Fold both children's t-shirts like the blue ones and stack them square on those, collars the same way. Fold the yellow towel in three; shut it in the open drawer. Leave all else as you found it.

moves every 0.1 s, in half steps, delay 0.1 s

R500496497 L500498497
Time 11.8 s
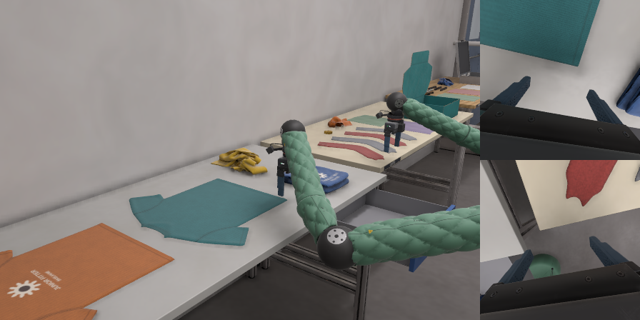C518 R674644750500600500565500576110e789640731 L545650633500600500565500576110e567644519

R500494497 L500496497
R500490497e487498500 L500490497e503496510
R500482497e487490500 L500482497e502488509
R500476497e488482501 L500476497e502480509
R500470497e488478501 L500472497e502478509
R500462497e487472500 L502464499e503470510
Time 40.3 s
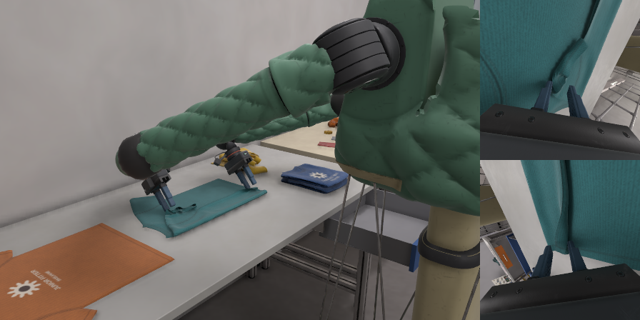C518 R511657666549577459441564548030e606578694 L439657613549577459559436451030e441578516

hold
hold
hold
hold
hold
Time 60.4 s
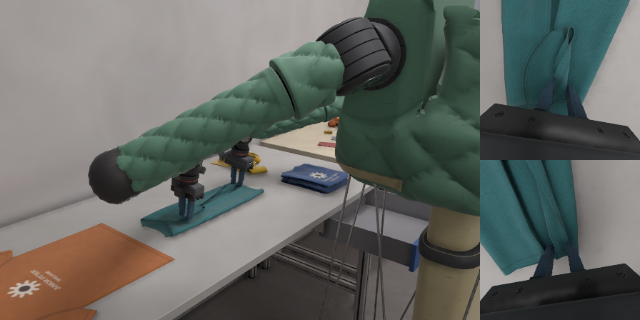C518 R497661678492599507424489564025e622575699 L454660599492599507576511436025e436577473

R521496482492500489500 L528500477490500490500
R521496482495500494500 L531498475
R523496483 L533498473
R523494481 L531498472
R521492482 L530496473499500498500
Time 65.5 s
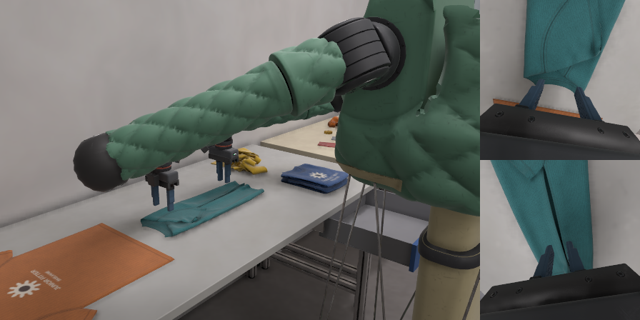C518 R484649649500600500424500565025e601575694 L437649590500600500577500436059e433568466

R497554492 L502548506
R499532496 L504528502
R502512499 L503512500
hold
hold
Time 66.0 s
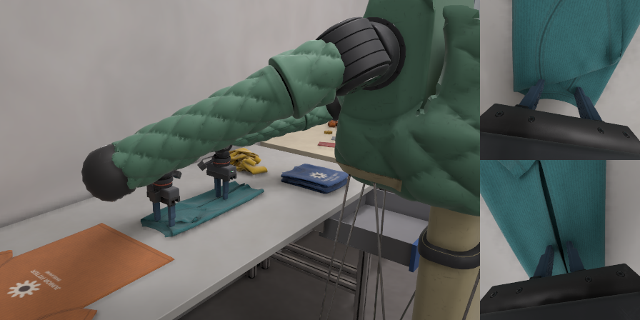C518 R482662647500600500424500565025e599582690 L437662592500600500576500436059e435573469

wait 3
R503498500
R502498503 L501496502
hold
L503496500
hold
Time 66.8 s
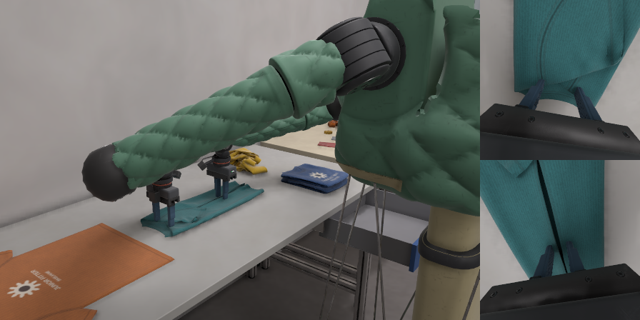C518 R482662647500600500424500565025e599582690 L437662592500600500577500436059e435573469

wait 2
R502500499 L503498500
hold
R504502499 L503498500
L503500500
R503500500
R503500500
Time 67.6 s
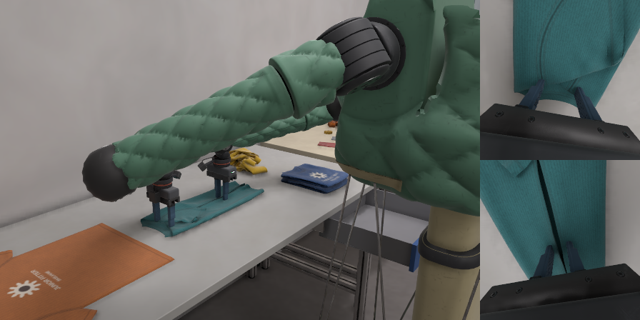C518 R483663647500600500424500565025e599582690 L437662592500600500577500436059e435574469

R503502500 L503498500
L503500500
R502500499
hold
R503500500 L503498500
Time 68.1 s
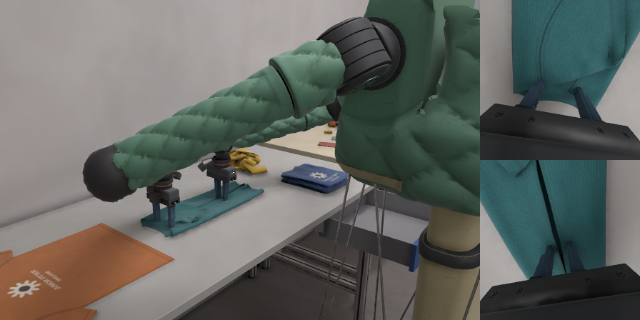C518 R482663647500600500424500565025e599582690 L437663592500600500577500436059e435574469

hold
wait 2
R504500499500500500537 L506498495500500500538
R504498499 L511498492
R504498499 L514496489
R504498499 L513496490
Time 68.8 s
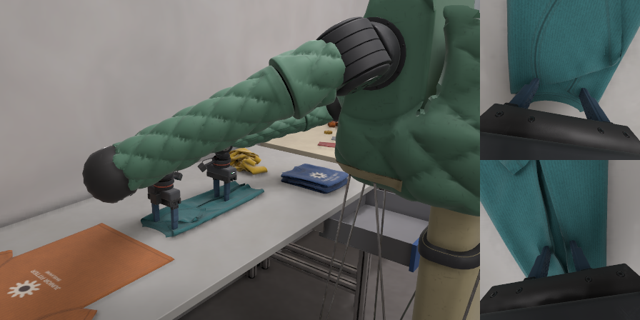C518 R483663647500600500424500565049e599582690 L438663591500600500577500436089e436574468

L510498493
hold
L503498500
hold
hold
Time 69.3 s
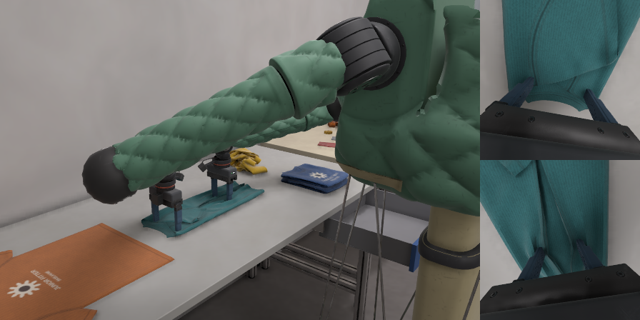C518 R483663647500600500424500565062e599582690 L439663590500600500577500436097e436574467

R503498498
R503496498 L503494500
R503484500 L503482500
R503470500 L503470500
R503462500 L503462500
R503464500 L503464500
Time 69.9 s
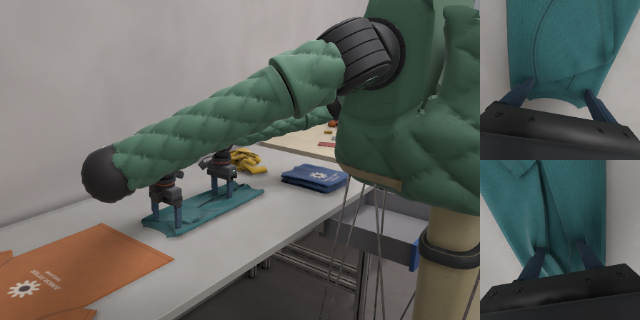C518 R483660647500600500424500565062e599581691 L439660590500600500576500436097e435573467

R502478499 L503476500
hold
hold
hold
R504490499500502500493 L502492503500502500493
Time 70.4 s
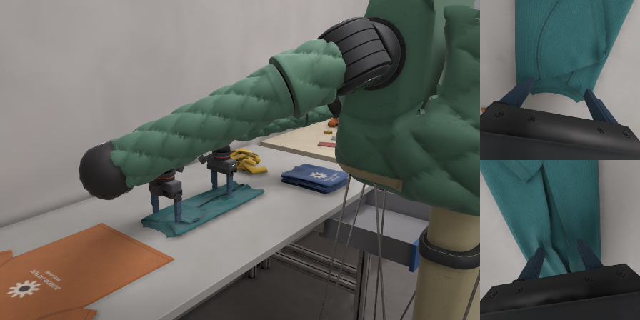C518 R483656647500600500424500565062e599580692 L439656590500600500577500436097e435571466

R507482500500504500500 L503484508
R513470500500508500500 L505470514500506500500
R519456499500512500493 L505458521500510500493
R523440498500516500500 L504444532498514501500
R524432499500520500496 L505436536498518501493
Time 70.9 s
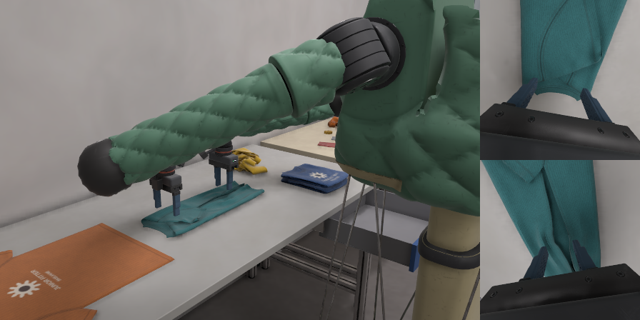C518 R485650646500600500428500569048e602578693 L440650593500600500573500432083e434570468

R527432500500522500500e510478513 L508430544500520500500e485476551
R529438499500526500500 L507432550500522500493
R529448499500530500500 L512442553499526498500
R529462496498532501500 L515456554499530498493
R528468497498532501500 L516464555500532497500
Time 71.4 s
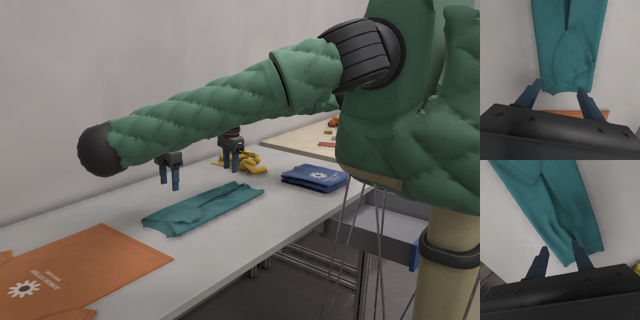C518 R492633646500600500446499584044e607573697 L441633605500600500558499419069e430563480

R526468498501532502500 L518470554500532497493
R525470497501532502500 L518470554502534499500
R525472497500532503500 L518472554502534499493
R525474497500532503500 L518474554499534498500
R524474495500532503500 L520476555499534498495
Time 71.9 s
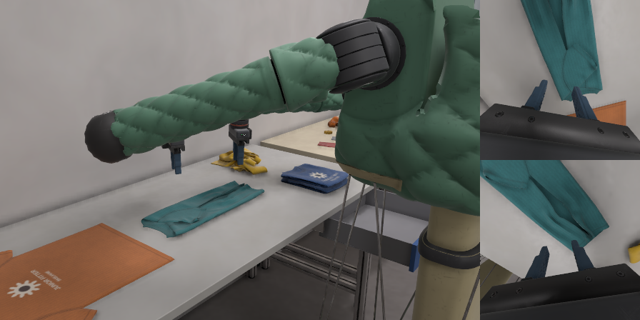C518 R499625646498600501475499597044e614573699 L445625621503600499529499404048e430561495

R522476496501532502500 L523478558500534497500e507490574
R522478496501532502500 L523478558500534497500e509488573
R522478496500534503500 L523478558500534497500
R522480496498532501500 L524480557502534499500
R522482496500532500500e508500501 L527480560502534499500
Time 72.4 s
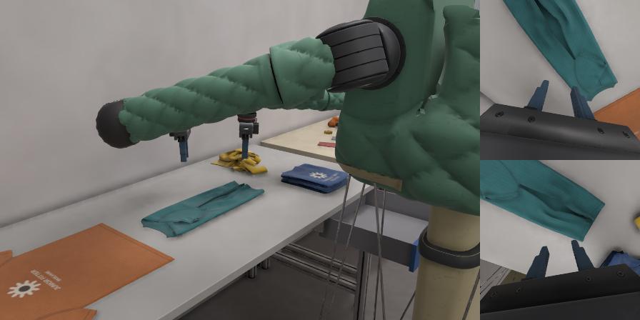C518 R504620645495600502506498600044e620574699 L451620637505600497497497400043e431557513

R521484495501532502500 L527484560500534497500
R518486494500532503500 L527486560500534497500
R516488495500532503500 L528488559500534497500
R515488497501532502500 L531488559500532497500
R514488495501532502500 L531490559502532499500
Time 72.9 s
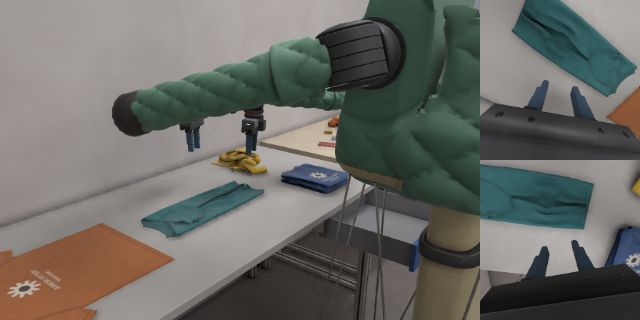C518 R510616645494600503536499593044e625575699 L458616654506600495464498407043e436555531

R512492493501530502500 L529492553502530499500e531492572
R511494494501526502500 L527492547500526497500e530492565
R508494494501522502500 L523492541502522499500
R506496495501516502500 L517496530502518499500
R504498495500510500500 L511498519502512499500
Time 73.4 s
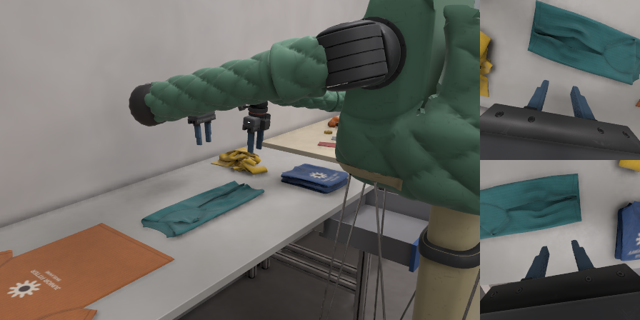C518 R513615644494600505560499580044e627577698 L466615669507600494441499419043e443552547

R502498496500506500500 L507498510502506499500
L504496502
hold
hold
hold
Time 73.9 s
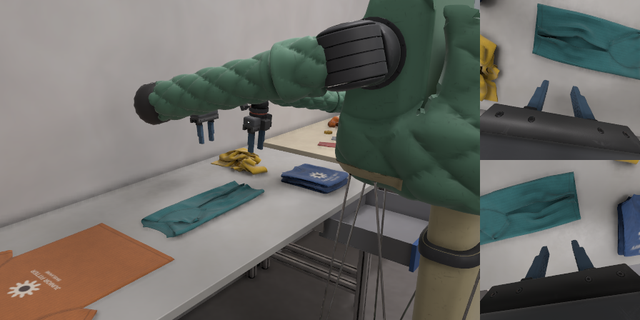C518 R514615644494600506564500577044e627578698 L468615673507600494436500423043e444552550

hold
hold
R500496493 L500498493
hold
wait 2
R502508506498500501500 L512506503498500501500
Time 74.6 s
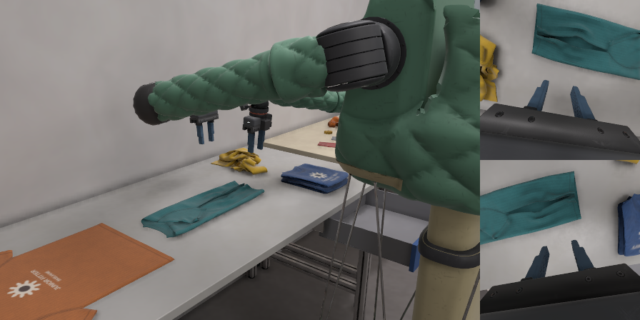C518 R513614643494600506564500577044e627578698 L467615672507600494436500423043e444553550

R505522516 L526518508
R509540528498500501500 L543536515500500503500
R510556537497500502500 L555550521499500506500
R510566537495500504500e535508497 L557560523498502504500
R509570536497500502500 L553566521498502504500
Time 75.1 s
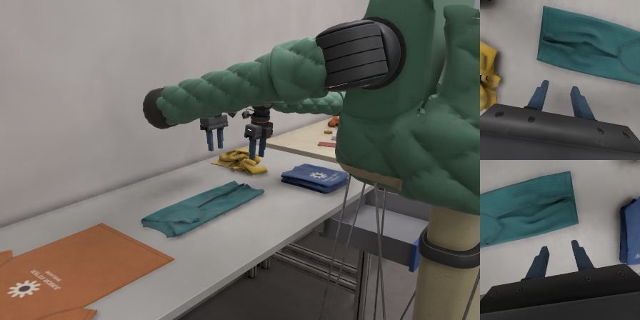C518 R515626651492600503564503577044e634579697 L478625677505600493436497423043e449557555

R505570531497500502500 L545568514498500504500e545532544
R503572525497500502500 L540568510498500504500e544530540
R503570520497500502500 L533570508498500504500e546536536
R502574516 L526576505500500503500e545540531
R501574514 L521578505
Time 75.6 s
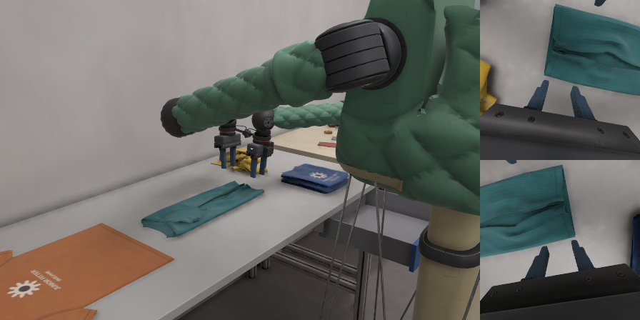C518 R516646659491600499564507577044e642583695 L489645681501599490436493424043e459565564

R500570510 L516574501501500502500
R499554506 L512556499
R500534500 L505536496
R499514498 L502514496
hold
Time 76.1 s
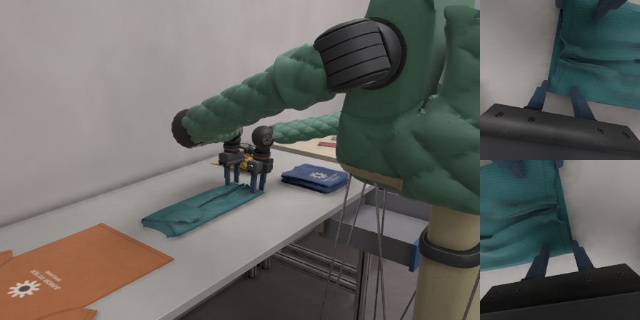C518 R516662662491600499564507577044e643589692 L492662682500599490435493424043e466574567

L500496497
R500496497498500501500
hold
hold
L500498497
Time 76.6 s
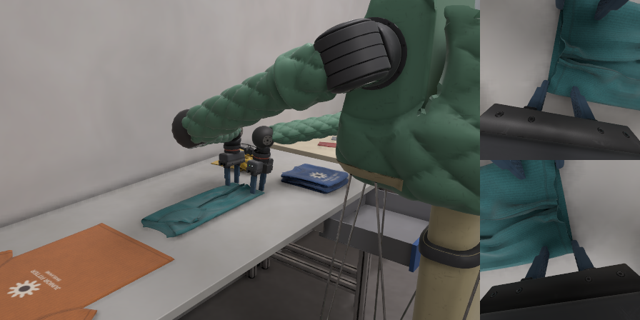C518 R516662662490599498564508577044e643589692 L492662682500600490436493424043e466574567

R500498497 L500500497
R500502497 L500502497
R500502497 L500502497
R500502497502500499497 L500502497
R499502498502500499509 L502502496
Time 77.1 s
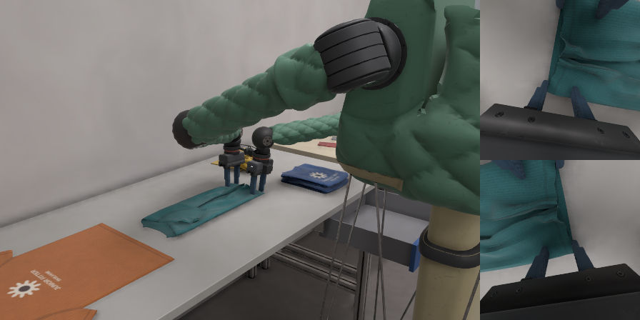C518 R516663662490600499564507577044e643589692 L492663682500600490436493424043e466575567

R498504497 L501502494
hold
L500502497
hold
R502502499
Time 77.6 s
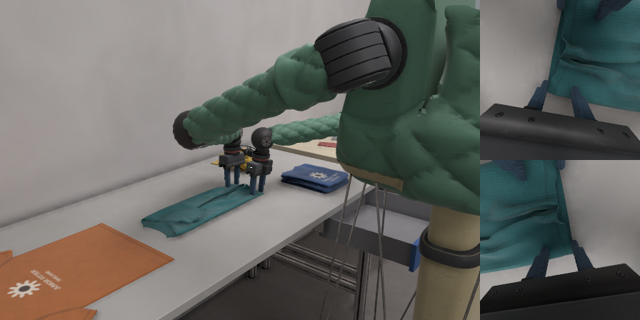C518 R516663661491600499564507577043e642589692 L492663682500600490436493424043e467575567

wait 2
R500502497498500501493 L499502496500500500493
R498502494 L498502494
R497502492 L496500491
R496502491501500502493 L494500489498500501493
R494502489 L492502489
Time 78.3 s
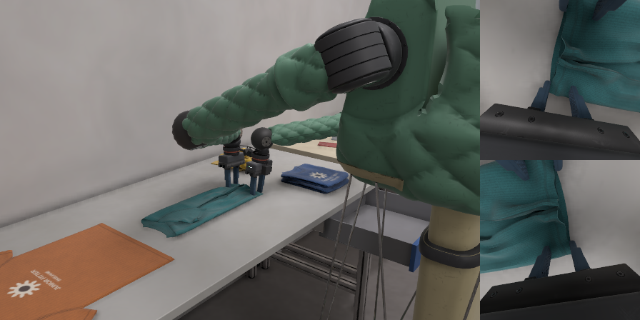C518 R515663661490600499564507577030e642590691 L491663681501600490435493424030e466575566

R494502489500500500493 L492500489500500500493
R494502489 L493500488
R494500489500500500493 L493502488500500500493
R494502489 L493502490
R497502492498500501494 L497500492498500501494
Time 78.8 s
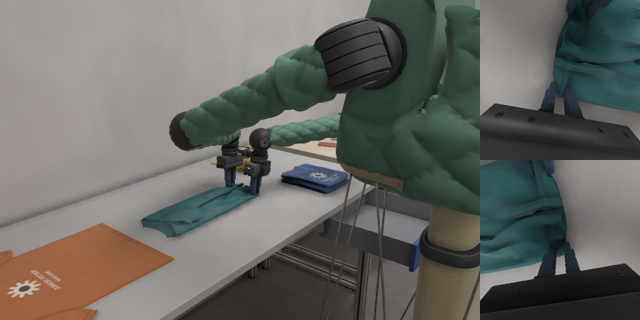C518 R514663659490600500564507577016e640591691 L490663679501600490435493424016e465575564

L498500494
R501502494500500500496 L499502496500500500496
R501502494
R501502494500500500497 L499502496500500500497
R500502497
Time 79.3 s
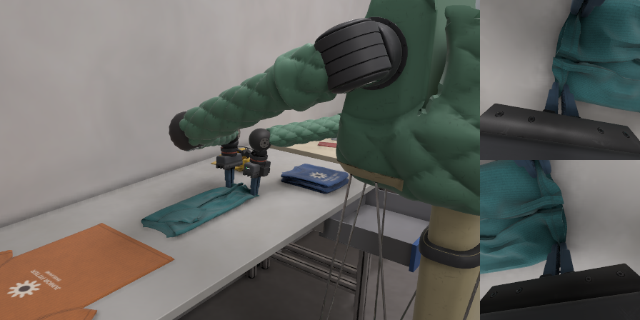C518 R513663659490600499564507576002e639591691 L489663679500599490435493424006e464575564

hold
L500502497
hold
R502498496500500500504 L499498496
R501480494502500499500 L499480496503500498500
R498460494503500498500 L498458494505500496500
R494448489504500495500 L493448490505500496500
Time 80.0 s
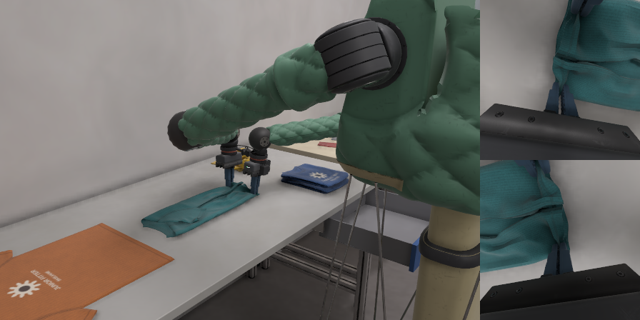C518 R513661658491600500564506576002e639591691 L489661679501600491435494424006e463575563

R490450483504500495500 L491450484505500496500
R487452480505500496500 L487452480506498495500
R485454479505500496500 L483454477504498495500
R481456474505500496500 L481456474504500495500
R477458469505500496500 L477456472505500496500
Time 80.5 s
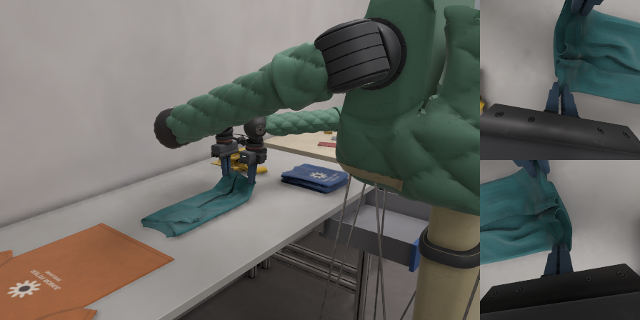C518 R510648654494600504564501577002e633589692 L486648674505600495436500423006e456571556

R475460466505500496500e446496498 L473460467505500496500e474484472
R471460464505500496500 L473462463504500495500
R470464460504500495500 L469464461504500495500
R468466457504500495500 L466464458505500496500
R466468453505500496500 L464466455505500496500
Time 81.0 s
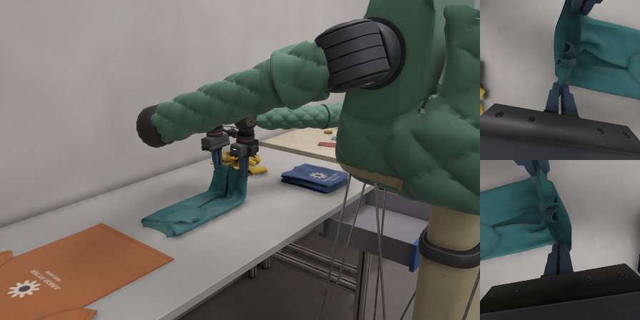C518 R502638645498600508564495577002e620588691 L478638665508600499436505423006e446567544

R463470450505500496500 L462470451505500496500
R460474450505500496500 L462474451504500495500
R459478448505500496500e426502477 L459476448504500495500
R461482447505502496500e426500477 L459482448503500498500
R457480445505500496500e420484482 L455482446503500498500
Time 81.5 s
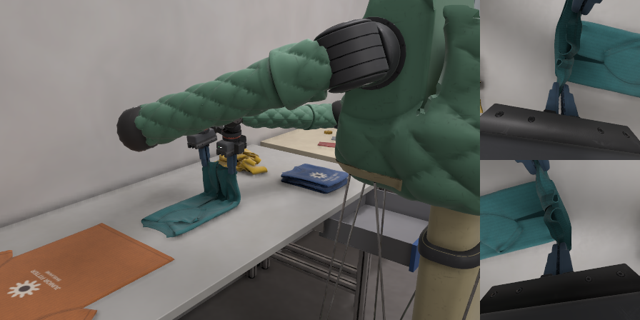C518 R491632632501599512564490576002e602590686 L467632652512599503436510424006e438564528

R458486444503500498500e419470488 L458486446505500496500
R460488450503500498500e423464490 L460490450505500496500
R476494468e448476491 L475494466
hold
R506498501
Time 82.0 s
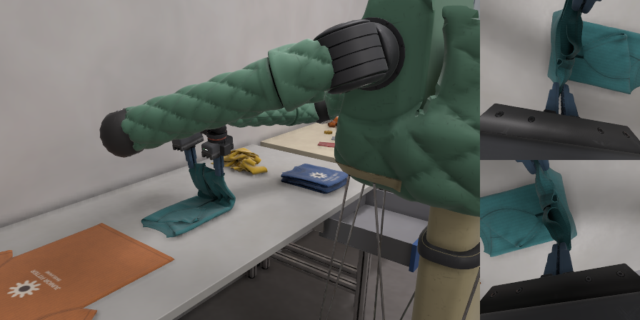C518 R482629620504599515564486576002e583583683 L457629641514599507436514424006e433563512

hold
L503498500
hold
hold
R502498499 L500498500
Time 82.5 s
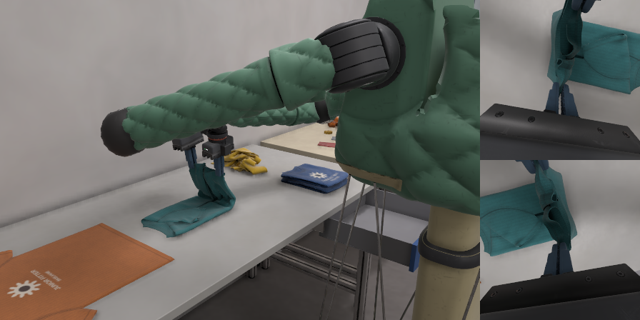C518 R482629620504599514564487576002e583583683 L457630641514599506436514424006e433563512

R503498500
hold
hold
hold
hold
hold
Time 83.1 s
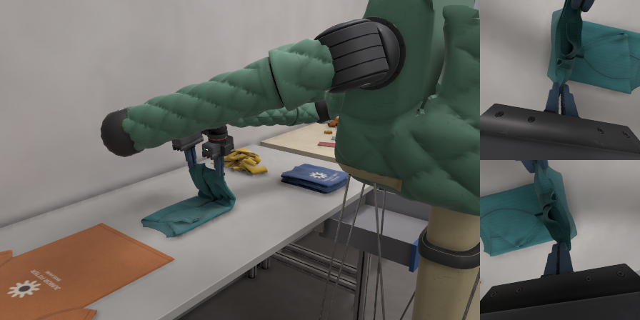C518 R482629620504599514564487576002e584583683 L457630641514599506436514424006e433563512

R485494479503502498500e464488489 L487494480502498496500
R469492458506502498500e431466484 L472492459
R459496448506500498500e425470476 L462496449505500496500
R459502448505500496500e432488466 L460500450505500496500
R463504450e432476468 L462504451505500496500
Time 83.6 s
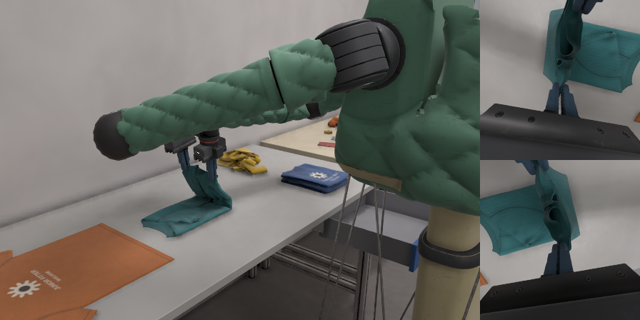C518 R475629612506598518564483575002e573578680 L450629633517598509437517424006e431562504

R467506455503500498500e434470472 L465506456505500496500
R466508458503500498500e440488462 L466510458
R469512458503500498500e448504456 L469512458502500496500
R470514460503500498500 L470514460505500496500
R471518461503500498500 L469518461503498498500
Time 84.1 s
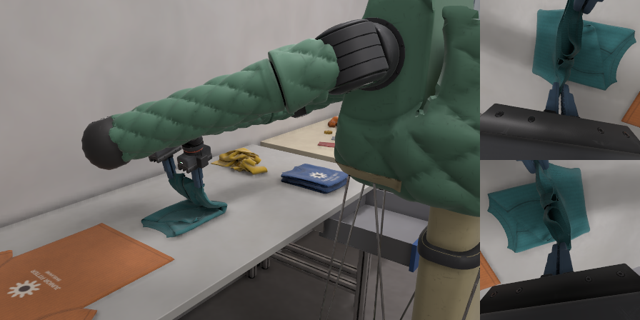C518 R465633599509597521564478574002e557574671 L440633620520597512438522425006e430563489

R473520463503500498500 L472520466503500498500e502506476
R474522465503500498500 L473522467505500496500e503506478
R476526468505500496500 L476526468
R479526471 L477526469503500498500
R480528473504500499500 L481528474505500496500
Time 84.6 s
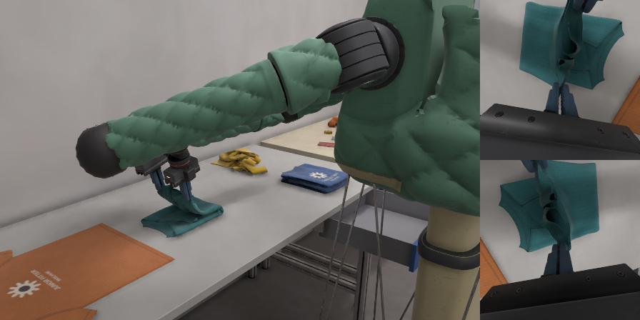C518 R457640589512596525563473573002e546577659 L432640611522596515439526425006e430564479

R484530475504500499500 L482530476505500496500
R487532480503500498500 L487532480503500498500
R489534481503500498500 L490532483503498498500
R490534487505500496500 L492534486505498496500
R494534489505500496500e479506465 L492536489505500496500
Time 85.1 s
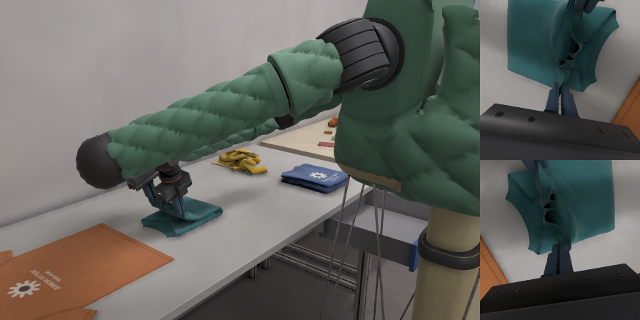C518 R452650583515595528562469572002e541581650 L427650605526595519440531426006e432567473

R498534494503500498500 L495534494503500498500
R499532496503500498500 L500534497503500498500
R502520499 L502520499
hold
hold
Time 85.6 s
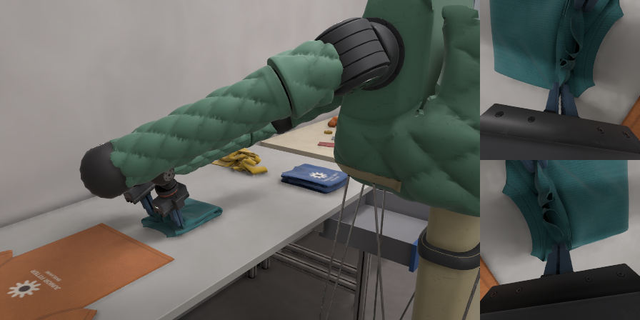C518 R450658582517594531562465571002e538583644 L425658603528594522441534427006e434572471

hold
hold
hold
L503496500
L504494502
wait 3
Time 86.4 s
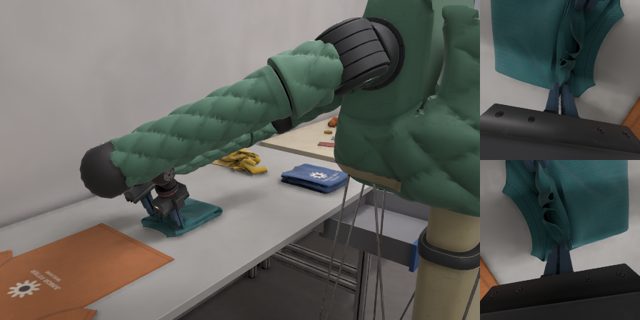C518 R451658582517594531562466571002e538583644 L426658604528594522441534427006e434572471

R503496500493498508526 L502498499493500508522
R502496499485498513500 L499498496486502515500
R498496497482500516500 L498496494483502515500e491486534
R493496490482500516500 L493496490483500515500
R490498483483498515500 L487496482482500516500
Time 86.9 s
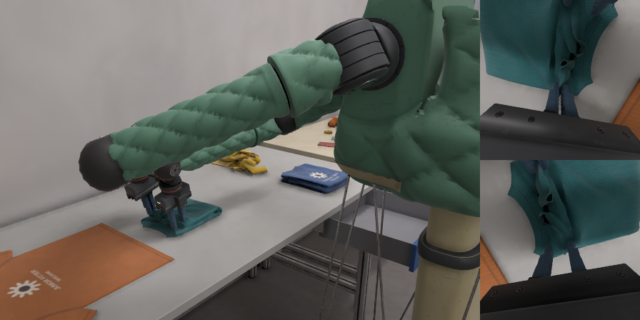C518 R450657582508598521564479574028e542585648 L425658603519597512438521425006e433569475

R486500478483498515500 L485498479482500516500
R483500477485500513500e504510495 L482500476486500511500
R482500476488500511500 L482498476489502508500
R481498474490498507500 L481498474490502510500
R480496473492498506500 L483498473493500508500
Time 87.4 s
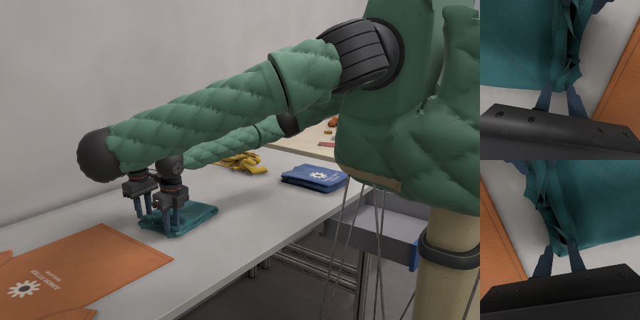C518 R445658575496600507564497576028e546588649 L419658596508600499436504424028e431566477

R481492474 L481494474495500504500
R485492476 L482490476
R492494486 L492492486
R499496496
hold
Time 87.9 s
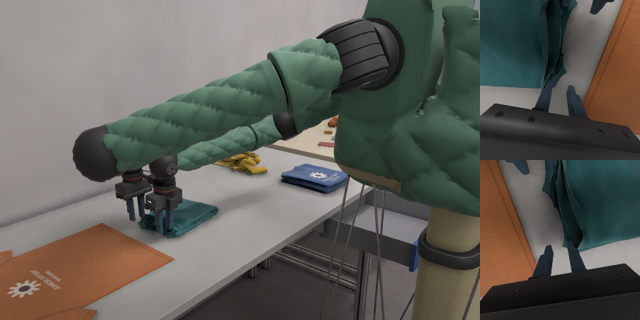C518 R440657570495600505564500577028e543589645 L415658591505600496435500424028e431564474

hold
hold
hold
R502490499 L502490499
R502482499 L500482500
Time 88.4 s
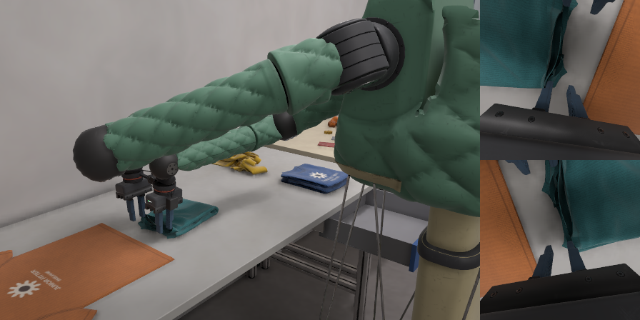C518 R440657570495600505564500577028e543589645 L415657591505600496435500424028e431564474

R503470498 L501468502
R503458498498502501500 L501456502
R504448499e488480504 L498448501
R507446500 L498446501500498500500
R507452500 L502452506
